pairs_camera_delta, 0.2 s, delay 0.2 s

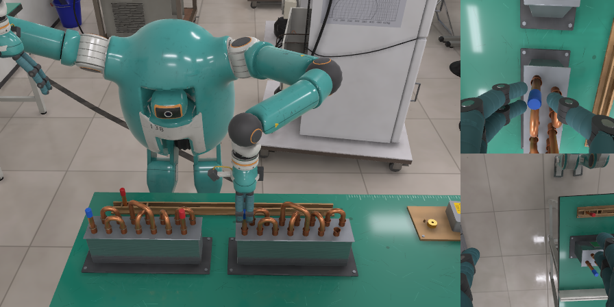R -539 -169 1124, 2 79 61, 100 1 -3, 126, tips 0 -75 146, 12 74 147, -12 74 147. L 35 140 1071, 1 81 59, 4 -59 81, 21, tips 0 19 145, 12 -19 146, -12 -19 146. Base. Camera 1748, -1 -79 -61

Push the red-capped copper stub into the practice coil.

L: position x=-22 y=-50 z=-23 grip=+1 thumb thumb_x=+0 thumb_y=+1 thumb_z=+0 index index_x=+0 index_y=-1 index_z=+0 middle middle_x=+0 middle_y=+0 middle_z=+0 | base forward=+0 left=+0 turn_left=+0.0
